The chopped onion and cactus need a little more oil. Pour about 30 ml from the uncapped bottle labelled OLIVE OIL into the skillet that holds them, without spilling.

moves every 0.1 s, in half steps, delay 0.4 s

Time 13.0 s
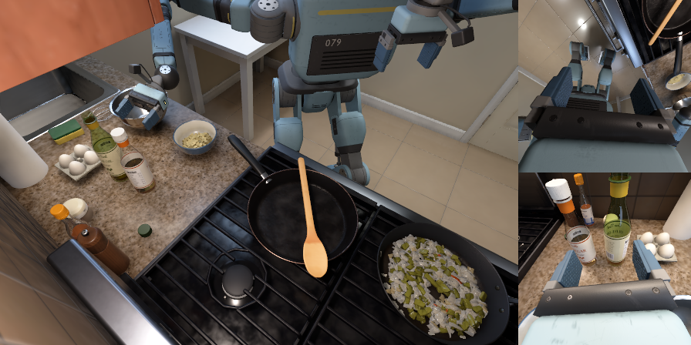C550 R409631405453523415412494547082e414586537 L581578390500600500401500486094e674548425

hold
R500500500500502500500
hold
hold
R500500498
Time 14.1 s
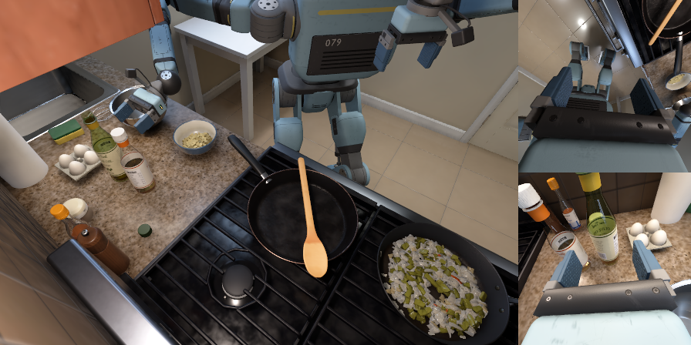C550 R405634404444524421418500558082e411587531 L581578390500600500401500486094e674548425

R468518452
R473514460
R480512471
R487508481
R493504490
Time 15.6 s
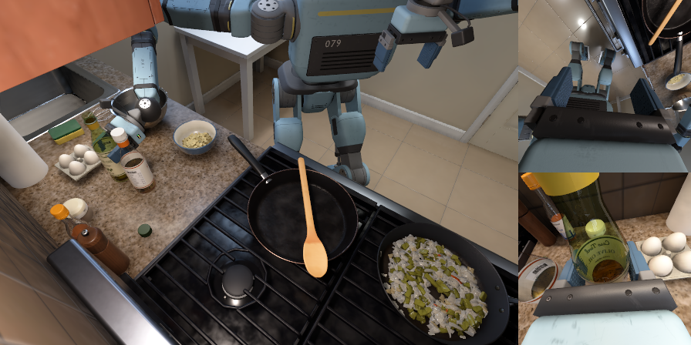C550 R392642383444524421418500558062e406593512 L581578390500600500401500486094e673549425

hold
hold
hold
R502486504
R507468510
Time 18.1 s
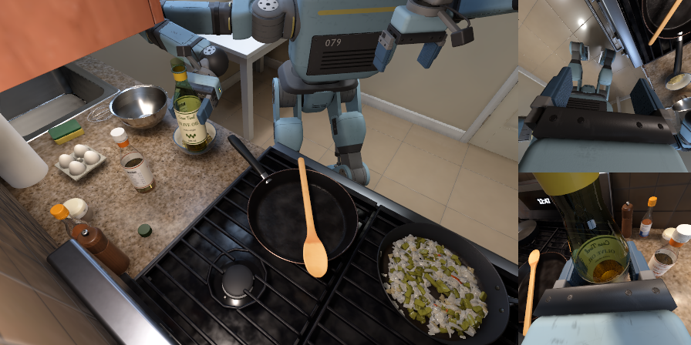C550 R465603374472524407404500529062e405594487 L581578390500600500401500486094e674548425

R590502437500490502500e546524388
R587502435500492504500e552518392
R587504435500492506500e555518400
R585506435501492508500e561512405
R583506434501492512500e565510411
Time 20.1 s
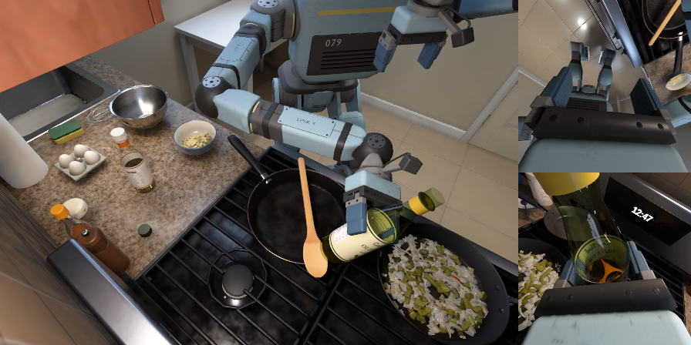C550 R555611300481521404413451507062e478604396 L581578390500600500401500486094e674548425

hold
hold
hold
R500500500
R500502500500500506500
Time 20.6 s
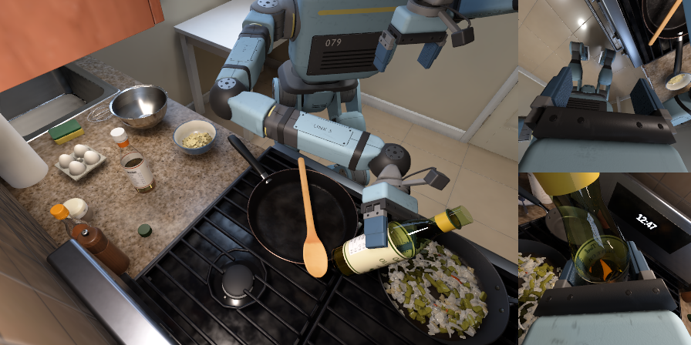C550 R559612297480520404415447507062e484603395 L581578390500600500401500486094e674548425

R500504500501500518500
R498506500502500528500
R498510500502500532500
R498512500503500534500
R498512500503500534500
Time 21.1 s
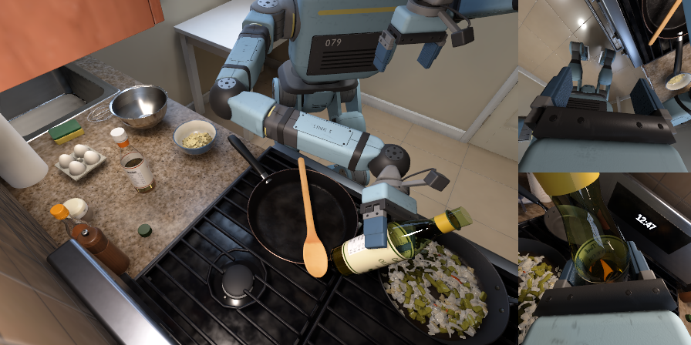C550 R559613297478520404419442506062e484603395 L581578390500600500401500486094e674548425

R498512502503500534500
R500514502503500534500
R500518502503500536500
R500526500503500536500
R500530500503500534500
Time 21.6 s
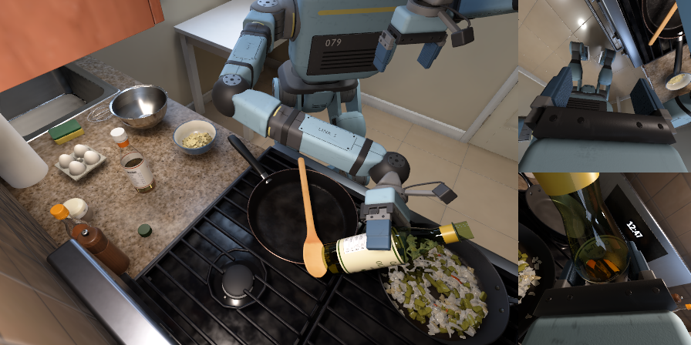C550 R558616297473514405441419505062e486600394 L581578390500600500401500486094e674548425

R498530500503500534500
R500522500503500534500
R500514502503500534500
R500506502502500532500
R500500500502500526500
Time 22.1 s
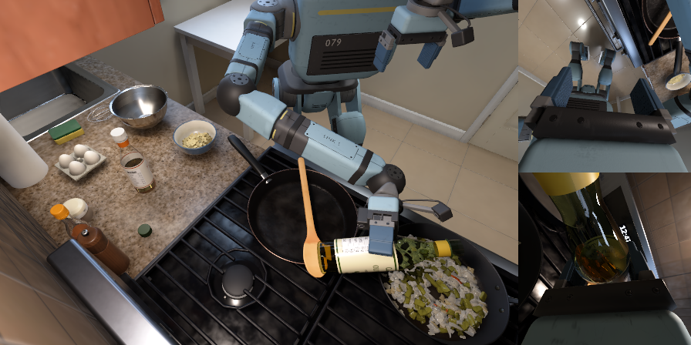C550 R558623297470508405468405503062e489599393 L581578390500600500401500486094e674548425

R500496500502500520500
R500498500501500514500
R500498500501500510500
hold
hold
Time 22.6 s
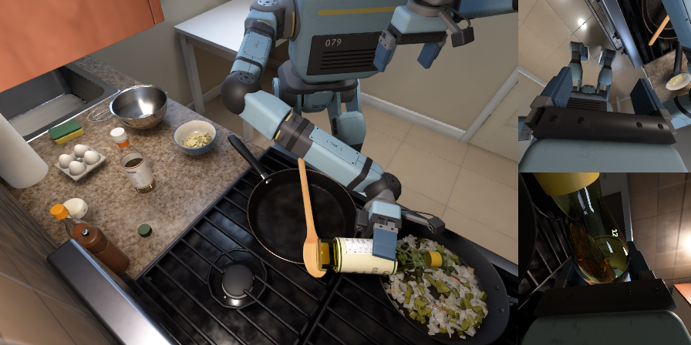C550 R558625297468500405498400500062e492597393 L581578390500600500401500486094e674548425

hold
hold
hold
hold
hold
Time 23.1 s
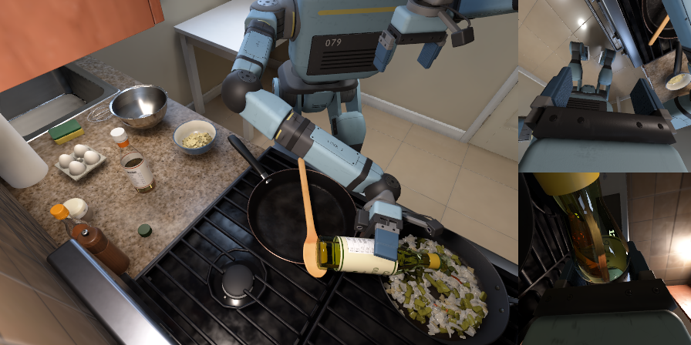C550 R558625296468500405502400500062e492597393 L581578390500600500401500486094e674548425

hold
hold
hold
hold
R500498502500500496500e498496500
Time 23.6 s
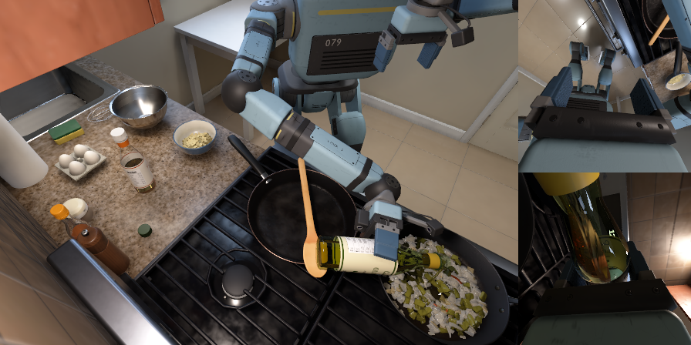C550 R558625296468500405502400500062e492597393 L581578390500600500401500486094e674548425

R500500502499500488500e498498500
R500500500498500480500
R500500500498500474500
R500494500498500470500
R500488500498500470500
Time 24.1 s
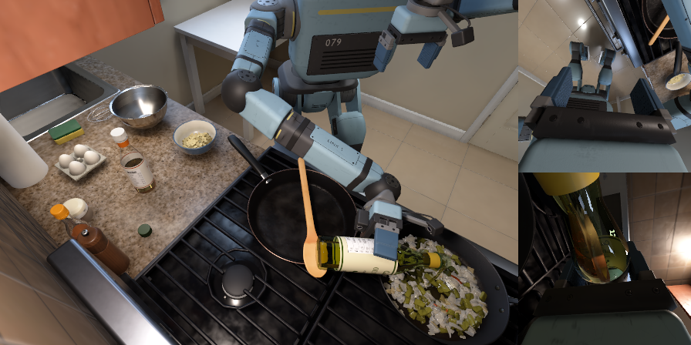C550 R558625297468501405497400500062e492597393 L581578390500600500401500486094e674548425

R500478500498500470500
R500470502498500468500
R502468502498500468500
R502472500496500470500
R500476500496500470500
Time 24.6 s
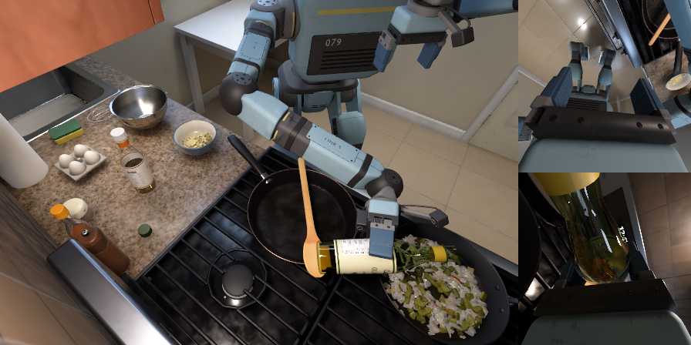C550 R558623296469508405470405502062e489599393 L581578390500600500401500486094e674548425

R500480500498500470500
R500484500498500468500
R502486502498500468500
R502486502498500470500
R500486500498500470500
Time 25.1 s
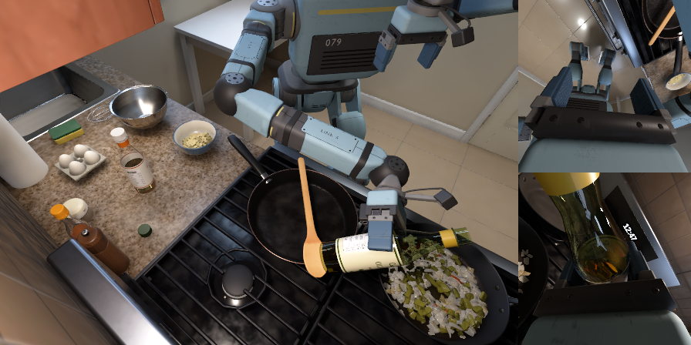C550 R558616297473514405442419505062e486600394 L581578390500600500401500486094e674548425

R500488500498500472500
R500490500498500476500
R502494500499500482500
hold
hold
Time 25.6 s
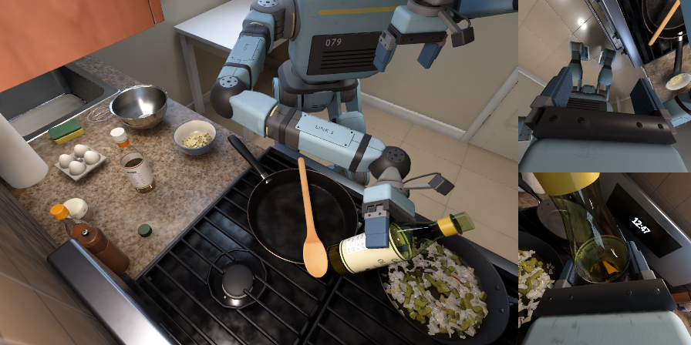C550 R558613297478520404420440506062e484603395 L581578390500600500401500486094e674548425

hold
hold
R489496511500500496500
R476494524499500492500
R461492535499500486500
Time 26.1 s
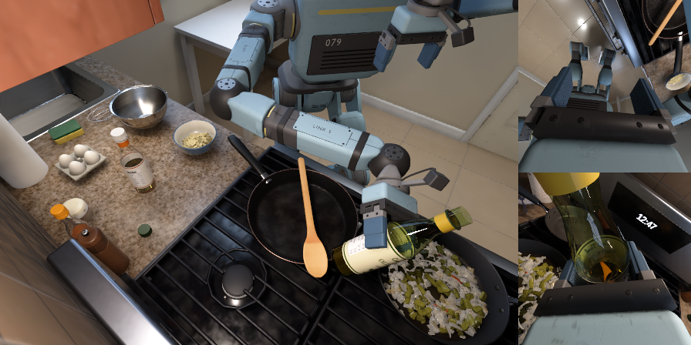C550 R559612296480521404416447506062e484604395 L581578390500600500401500486094e674548425

R449490546499500482500e432502523
R436490559498502480500e418504532
R425488568496502478500e409504541
R419486570496502476500e405508549
R419486570498504476500e412510553
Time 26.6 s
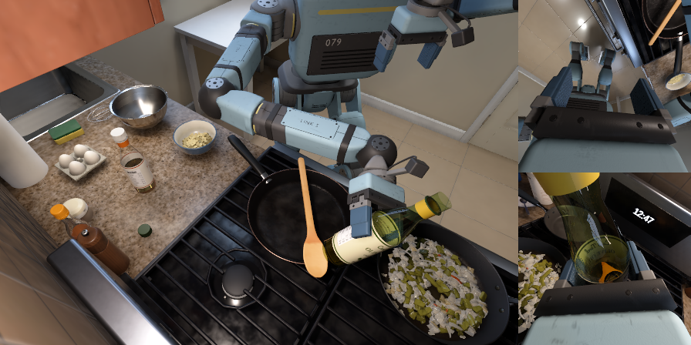C550 R551611304482522404410456506062e472605398 L581579390500600500401500486094e674548425

R419488570498504478500e412504559
R419490572498504480500
R419488570499506482500
R417488570497506482500
R417492570497506484500
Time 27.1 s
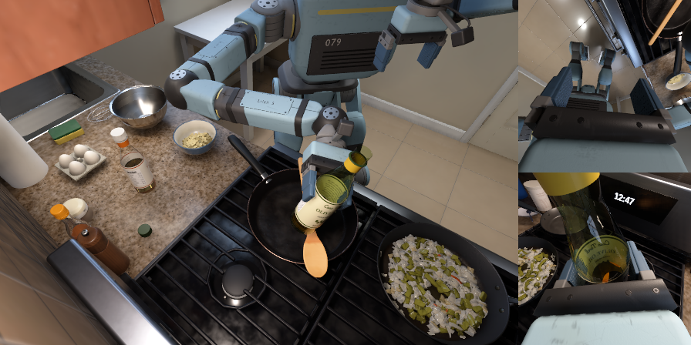C550 R532608322485524404404475509062e452606409 L581578390500600500401500486094e674548425

R415490569497506486500
R415492569499508488500
R415492569499508488500
R413494567499508492500
R411494565500508496500
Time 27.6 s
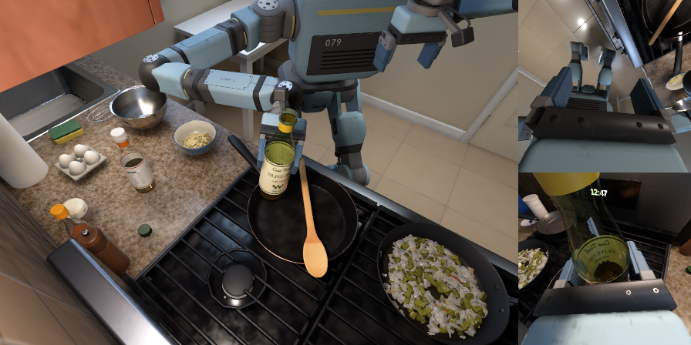C550 R507605343484524404401493515062e426606433 L581578390500600500401500486094e674548425

R411496565498508498500
R411496565498510500500
R408498563500510500500
R408498559500510500500
R406500557500512500500
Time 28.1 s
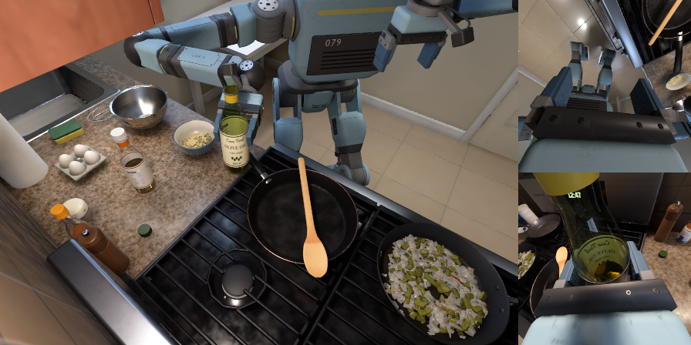C550 R486603360479524405402500521062e413602456 L581578390500600500401500486094e674548425

R406504557502512500500e493474619
R404506555500512500500
R402508552500512500500
R401514546500514500500
R401514542500516500500
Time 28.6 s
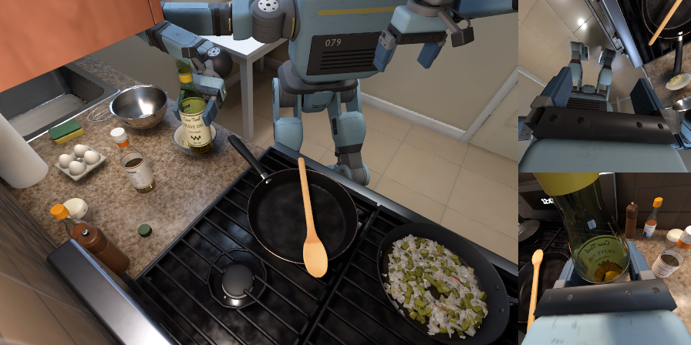C550 R457604379469524408405500532062e405592496 L581578390500600500401500486094e674548425

R398520536500516500500e517486571
R396526528500516500500e514494557
R397536518500516500500e511496533
R402544507502514500500e505502516
R409554495502514500500e498510494
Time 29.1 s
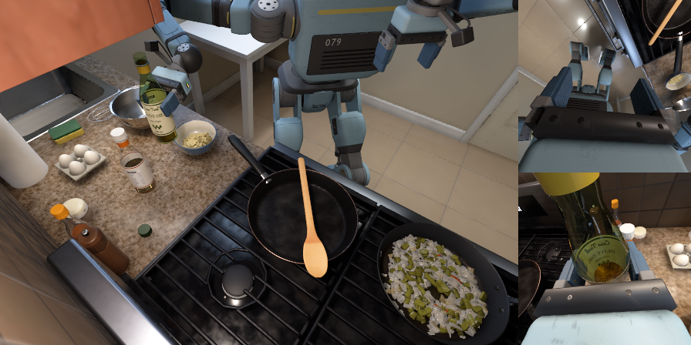C550 R433607390458524412410500543062e408586519 L581578390500600500401500486094e674548425

R415562484500512500500e492516479
R428572471500508500500
R443576464500506500500
R464568469
R478554478
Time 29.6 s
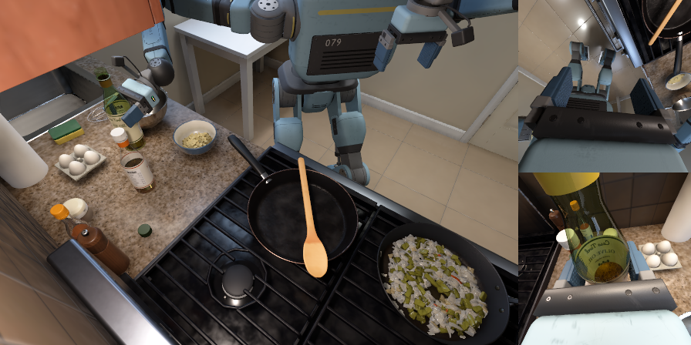C550 R403621392446524419417500555062e409587525 L581578390500600500401500486094e674548425

R489540485
R495532488
R495524492
R498516494e498508494
hold
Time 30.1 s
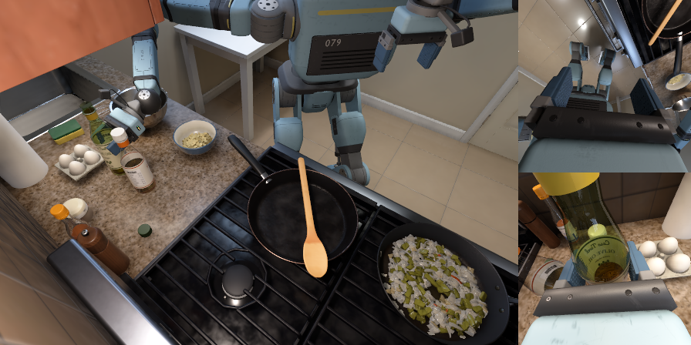C550 R393637385444524421418500558062e407590515 L581578390500600500401500486094e674548425

hold
R500500500
hold
hold
hold
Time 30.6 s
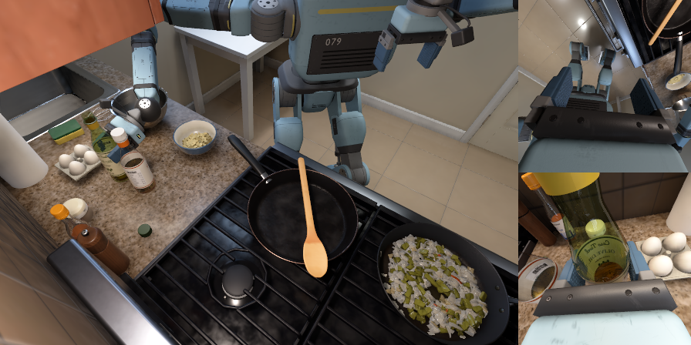C550 R392642383444524420418500557062e406592512 L581578390500600500401500486094e674548425

R500500500500500500520
hold
hold
hold
R505498508
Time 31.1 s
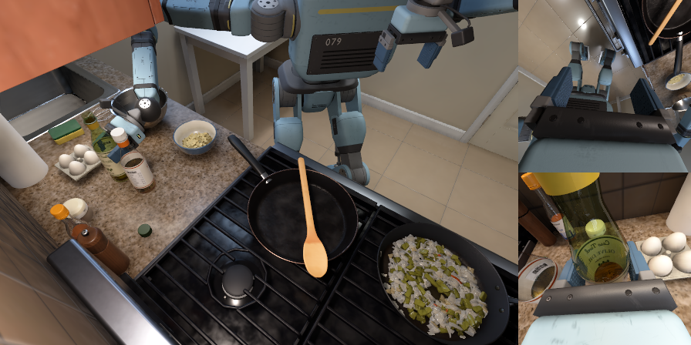C550 R392642383444524421418500557067e406592512 L581578390500600500401500486094e674548425

R513494519
R525486536
R536478551
R541472559
R543468559e517488563
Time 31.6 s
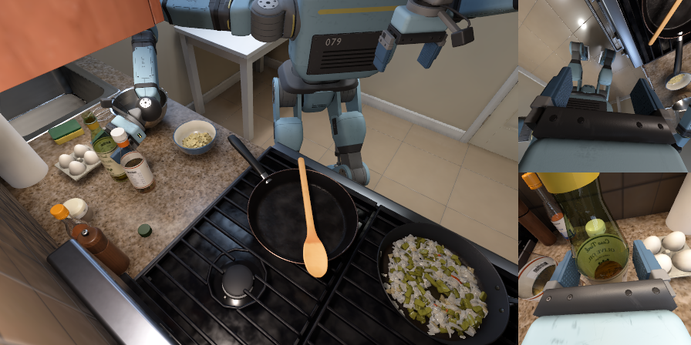C550 R393642385444524421418500557082e406592514 L581578390500600500401500486094e674548425

R540464557e519486565
R538462555e521482563
R534462548500500500512e520482555
R525470534
R513480519
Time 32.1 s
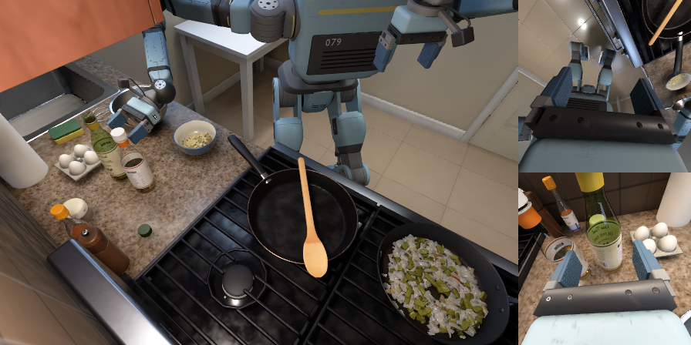C550 R403635399444524421418500557082e409588526 L581579390500600500401500486094e674548425

R505492508
hold
hold
R500500500
hold
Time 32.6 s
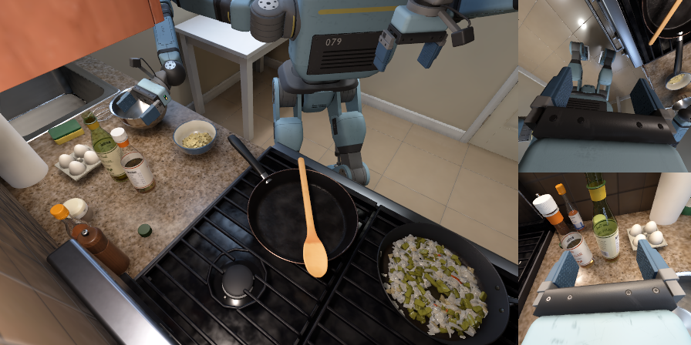C550 R410627409444524421418500558094e414584538 L581578390500600500401500486094e674548425

hold
hold
hold
hold
hold
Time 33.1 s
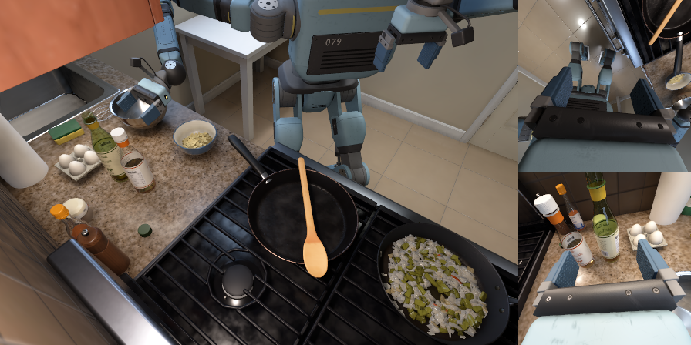C550 R410627409444524421418500557094e414584539 L581578390500600500401500486094e674548425

hold
hold
hold
hold
hold
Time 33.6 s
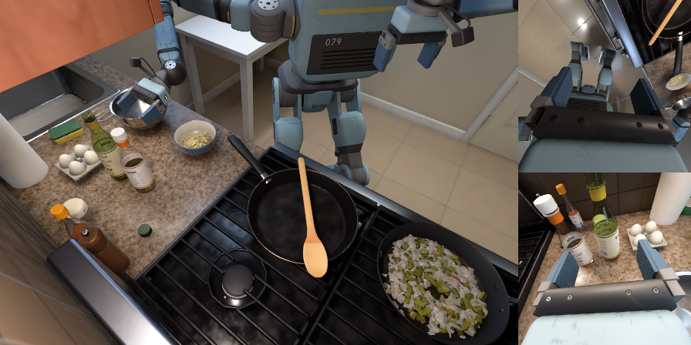C550 R410627409444524421418500557094e414584539 L581578390500600500401500486094e674548425

hold
hold
hold
hold
hold
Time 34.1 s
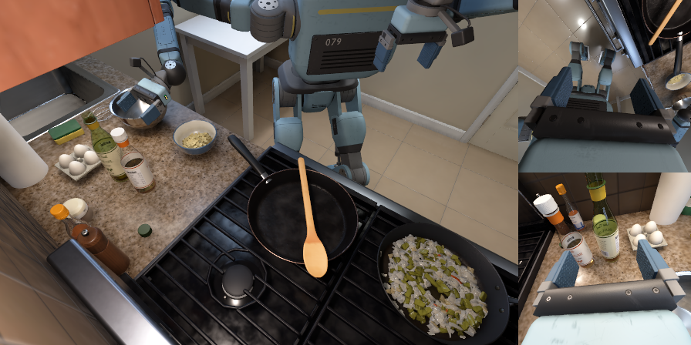C550 R410627409444524421418500557094e414584539 L581578390500600500401500486094e674548425

hold
hold
hold
hold
hold
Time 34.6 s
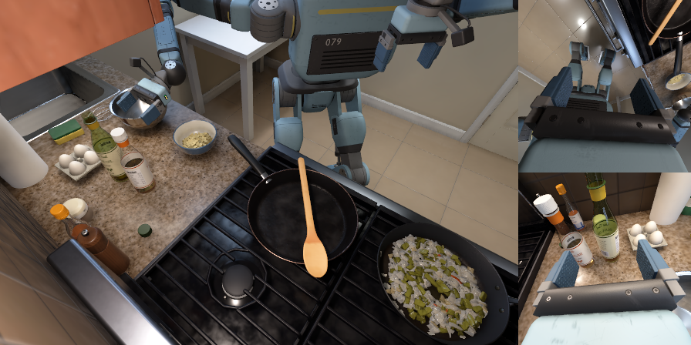C550 R410627409444524421418500557094e414584539 L581578390500600500401500486094e674548425

done
